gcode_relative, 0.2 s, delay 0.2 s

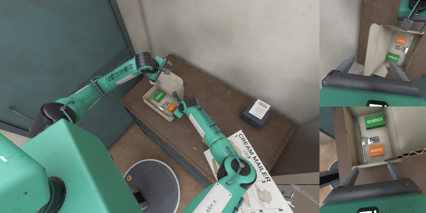R 536 185 105, -8 42 -90, 98 18 0, 89. L 576 325 323, 49 8 -87, -86 -15 -50, 105. Base. Camera 291 -153 1004, 18 43 -88, 78 -61 -14

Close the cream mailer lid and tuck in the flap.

T1 G91 G1 X0.0 Y0.0 Z0.0 A0.0 B0.0 C0.0 S89.9
T2 G91 G1 X-2.0 Y3.0 Z-16.1 A0.0 B0.0 C0.5 S60.6
